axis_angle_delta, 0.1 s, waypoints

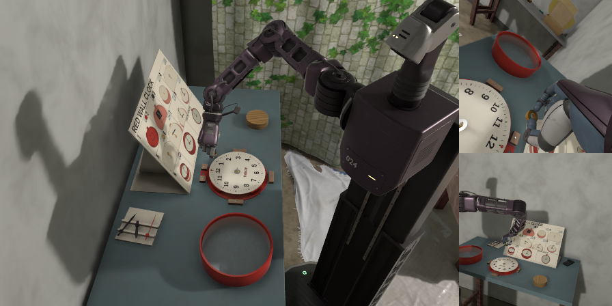R 249 -453 139, 0 0 -100, 73 68 0, 7, tips 15 24 91, 16 51 92, 5 38 53, -8 36 47, -18 35 43. Base. Camera 756 319 1092, -42 -56 -72, -81 59 1

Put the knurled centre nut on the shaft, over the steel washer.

position: -1.6 0.7 -1.3; rotation: 0.00 0.00 1.00 19.0; gripper: 0.0; thumb: 0.0 0.7 -0.3; index: 0.1 -0.8 -0.5; middle: 0.0 0.0 0.1; ring: 0.0 0.0 0.1; little: 0.0 0.0 0.1
base: 0.0 0.0 0.0
